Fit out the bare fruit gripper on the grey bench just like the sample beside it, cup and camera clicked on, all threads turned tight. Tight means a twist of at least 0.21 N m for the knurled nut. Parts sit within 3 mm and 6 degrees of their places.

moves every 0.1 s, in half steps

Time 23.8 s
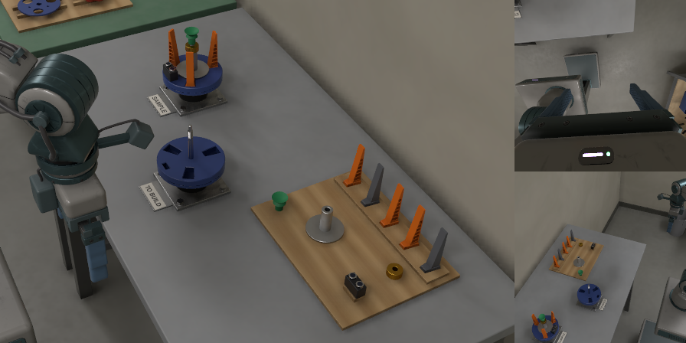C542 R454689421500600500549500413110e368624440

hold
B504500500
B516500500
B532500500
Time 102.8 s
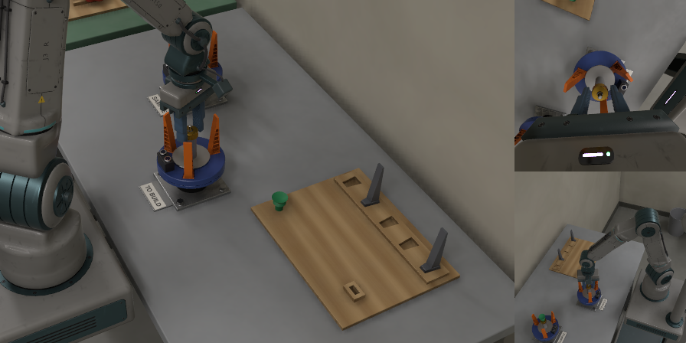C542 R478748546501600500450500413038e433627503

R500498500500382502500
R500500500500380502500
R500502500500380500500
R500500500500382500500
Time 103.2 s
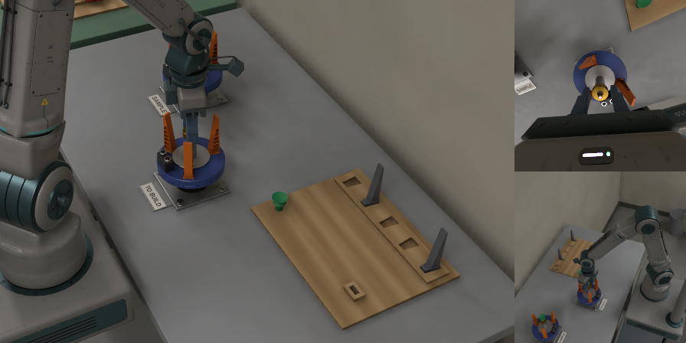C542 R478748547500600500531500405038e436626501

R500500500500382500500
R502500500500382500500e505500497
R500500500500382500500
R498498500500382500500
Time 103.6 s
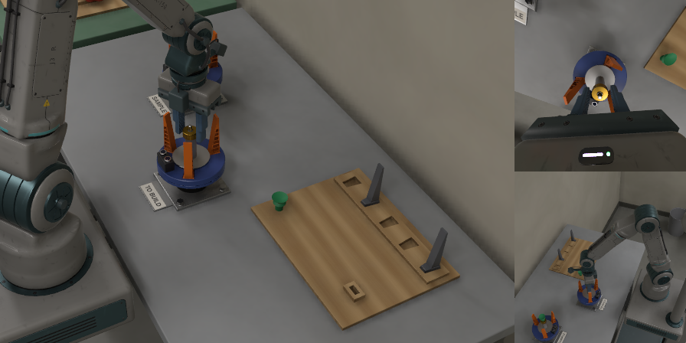C542 R478748547500600500591500459038e437626500

R500498498500380500500
R502500498500380500500
R500500500500382500500
R500500500500382500500
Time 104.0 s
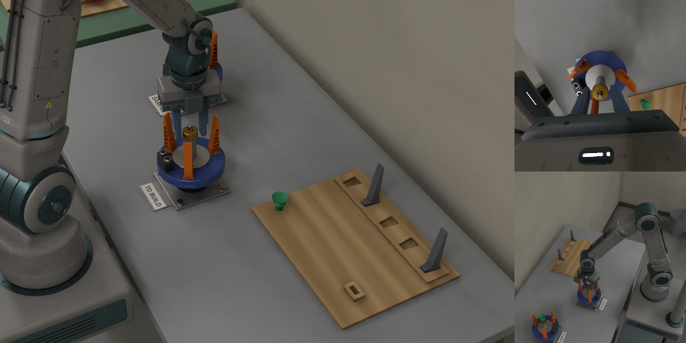C542 R478747547500600500592500540038e439626498

R500500500500382500500
R500500500500382500500
R500500500500380500500
R500500500500386500500
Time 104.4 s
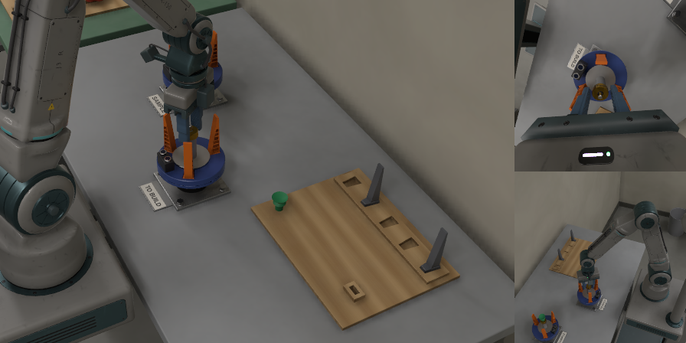C542 R478747547500600500532500595038e441626496

R500500500500396500500
R500500500500414500500
R500500500500436500500
R500500498500460500500
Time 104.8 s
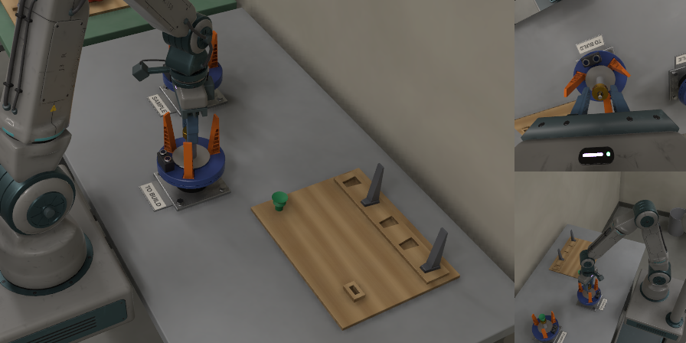C542 R478747547500600500471500596038e443626495

hold
R500500500500496500500
R500500500
R500500500500500500462
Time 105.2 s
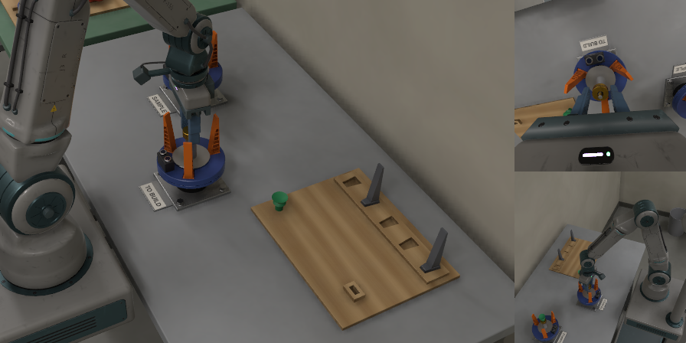C542 R478747547500600500463500593038e443626495

hold
hold
hold
R500500498500510500500
R500500498500524500500
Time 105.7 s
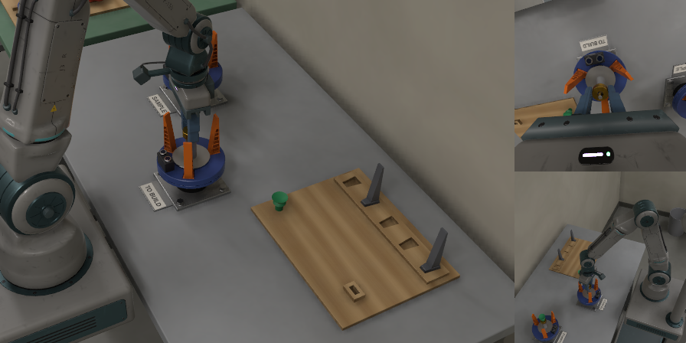C542 R478747547500600500465500594029e443626495

R500502500500552500500
R500502500500584500500
R500500500500608500500
R500500500500616500500
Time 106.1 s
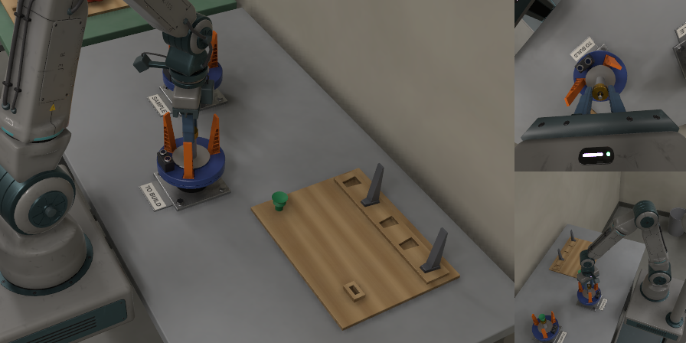C542 R478747547500600500517500599029e442626496

R500500498500618500500
R500500498500618500500e484500511
R500500498500618500500
R500500498500616498500
